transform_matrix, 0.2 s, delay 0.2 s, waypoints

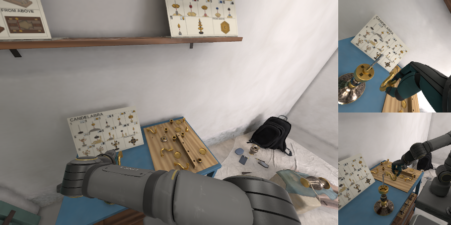R 312 244 279, 7 -2 -100, 98 -20 7, 6, tips 14 26 104, 13 52 105, 5 37 53. Base. Camera 20 128 708, 76 -29 -59, -36 -93 0
matrix: 0.202 0.977 0.066 0.312 0.979 -0.201 -0.017 0.244 -0.003 0.068 -0.998 0.279; gripper: 0.006; thumb: 0.014 0.026 0.104; index: 0.013 0.052 0.105; middle: 0.005 0.037 0.053
base: 0.000 0.000 0.000

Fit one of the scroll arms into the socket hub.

matrix: 0.273 0.956 0.105 0.266 0.962 -0.271 -0.029 0.335 0.001 0.109 -0.994 0.245; gripper: 0.000; thumb: 0.016 0.049 0.094; index: 0.018 0.028 0.094
base: 0.001 -0.001 0.000
